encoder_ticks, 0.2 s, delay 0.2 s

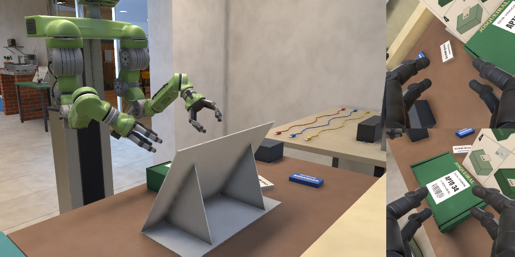R joints 29 -31 86 60 92 -117 66, 532 -216 180, 53 62 -58, 76 -65 0, 61, tips 18 -39 146, 18 38 147, -18 38 147, -18 -38 147. L joints -11 -30 72 84 32 -84 61, 591 63 200, 77 -29 -57, -63 -52 -58, 60, tips 19 38 147, 18 -38 147, -18 -38 147, -18 38 147. Torso joints 636. Base. Camera 1240 -1049 484, -53 81 -23, 84 55 -1
2373,1691,3026,2736,3100,712,2803,61,18,-39,146,18,38,147,-18,38,147,-18,-38,147,1922,1703,2869,3002,2417,1089,2745,60,19,38,147,18,-38,147,-18,-38,147,-18,38,147,636,0,0,2048

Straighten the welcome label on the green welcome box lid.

2432,1724,3059,2685,3178,635,2829,61,18,-39,146,18,38,147,-18,38,147,-18,-38,147,1922,1712,2856,3013,2420,1080,2749,60,19,38,147,18,-38,147,-18,-38,147,-18,38,147,635,0,0,2048
